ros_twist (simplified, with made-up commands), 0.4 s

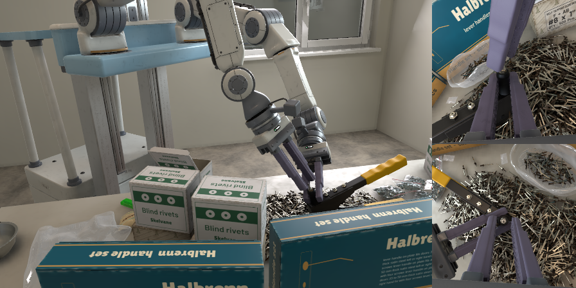R 838 -146 824, 54 18 -82, -17 -93 -31, 20. L 852 -134 784, 37 -84 -41, -92 -26 -31, 14. Camera 1057 -725 1144, -57 74 -36, 80 60 -5

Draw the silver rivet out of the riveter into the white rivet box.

right_twist: {linear: {x: 0.001, y: 0.000, z: -0.005}, angular: {x: 0.00, y: 0.00, z: 0.00}}
right_gripper: {position: 0.020}
left_twist: {linear: {x: 0.000, y: 0.000, z: 0.000}, angular: {x: 0.00, y: 0.00, z: 0.00}}
left_gripper: {position: 0.000}
